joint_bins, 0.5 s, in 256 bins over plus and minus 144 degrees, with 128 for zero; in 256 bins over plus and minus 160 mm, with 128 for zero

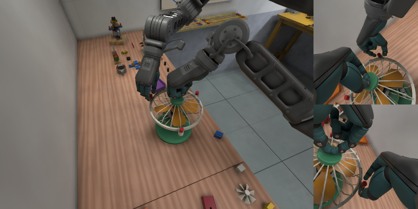R joints 19 32 -43 112 34 -65 5, 464 -72 167, -1 0 -100, 72 69 -1, 13, tips 15 27 124, 15 66 125, 6 44 75, -10 40 66. L joints 12 17 -52 124 -5 -90 44, 393 2 206, 0 -1 -100, -98 18 0, 0, tips 15 -41 121, 17 -51 122, 6 -44 71, -10 -40 63. Torso joints 483. Base. Camera 568 296 560, -21 -61 -76, -94 34 -1

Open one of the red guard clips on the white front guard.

128 128 128 128 128 128 128 9 128 134 128 129 121 128 128 128 128 128 128 128 128 128 128 128 128 128 128 38 128 141 131 127 118 131 128 128 130 128 128 130 128 128 128 128
